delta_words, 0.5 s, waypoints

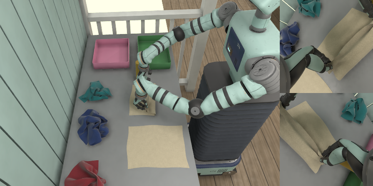R 25 1015 937, 54 84 1, -84 54 -2, 0, tips 13 30 105, 18 43 105, 3 43 105. L 9 1013 752, 54 84 -5, 84 -54 -7, 0, tips 13 -30 105, 18 -42 105, 4 -42 105. Base. Camera 1067, -1 76 65, 100 2 0

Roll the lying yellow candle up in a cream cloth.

R left 6 down 6 tipright 2 close 1t500501500i500499499m500501500 L left 7 down 7 away 1 tipright 2t501499500i500501499m500499500 B500500500
